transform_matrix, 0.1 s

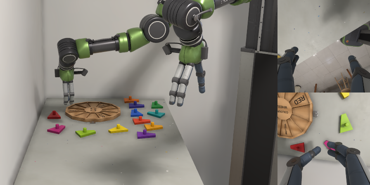R 417 -659 121, -7 -1 -100, 63 77 -5, 16, tips 0 -16 143, 12 17 145, -12 17 145. L 683 29 336, 0 0 -100, -100 0 0, 126, tips 0 75 145, 12 -74 147, -12 -74 147. Base. Camera 1763 577 680, -80 -53 -28, -56 83 3
right matrix: -0.770 0.635 -0.067 0.417 0.637 0.771 -0.013 -0.659 0.043 -0.053 -0.998 0.121; gripper: 0.016; thumb: 0.000 -0.016 0.143; index: 0.012 0.017 0.145; middle: -0.012 0.017 0.145
left matrix: 0.001 -1.000 -0.001 0.683 -1.000 -0.001 0.001 0.029 -0.001 0.001 -1.000 0.336; gripper: 0.126; thumb: 0.000 0.075 0.145; index: 0.012 -0.074 0.147; middle: -0.012 -0.074 0.147
base: 0.000 0.000 0.000

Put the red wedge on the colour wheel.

right matrix: -0.864 0.503 0.002 0.385 0.501 0.861 -0.086 -0.735 -0.045 -0.073 -0.996 0.120; gripper: 0.024; thumb: 0.000 -0.021 0.145; index: 0.012 0.020 0.147; middle: -0.012 0.020 0.147
left matrix: 0.000 -1.000 0.000 0.683 -1.000 0.000 0.001 0.029 -0.001 0.000 -1.000 0.336
